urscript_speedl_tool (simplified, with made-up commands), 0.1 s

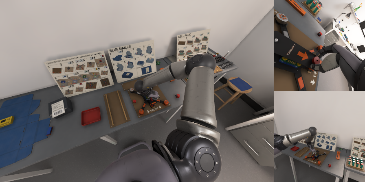R 115 593 345, 0 100 0, 100 -1 8, 32, tips 13 17 105, 20 61 105, 6 61 106, -8 34 56. Base. Head -22 55. Camera 666, 0 82 57, 100 0 0

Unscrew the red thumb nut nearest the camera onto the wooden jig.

speedl(in_tool([-0.003, -0.001, 0.000, -0.02, 0.00, 2.21]), a=5)
rq_move(155)
set_thumb([0.000, 0.000, 0.000])
set_index([0.000, 0.000, 0.000])
set_middle([0.000, 0.000, 0.000])
set_ring([0.000, 0.000, 0.000])
set_base([0.000, 0.000, 0.00])
set_head([0.00, 0.00])
